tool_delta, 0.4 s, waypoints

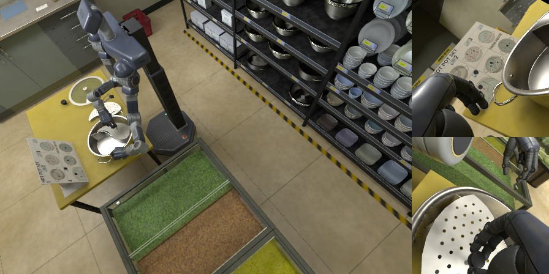R -839 1269 826, 2 100 -8, 44 -8 -89, 14, tips 14 30 124, 24 60 124, 5 59 123, -10 43 56, -22 41 51. L -733 1243 559, -48 87 -13, 88 46 -13, 36, tips 15 -21 124, 24 -72 125, 6 -72 125, -10 -40 66, -21 -39 60. Base. Camera 2163, -12 88 47, 99 13 0

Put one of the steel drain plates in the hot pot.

R501496540500500500486t504527489i498491497m501495499r500500500l500500500 L500500500500500500499t500500500i500500501m500500500r500500499l501500499 B500500500
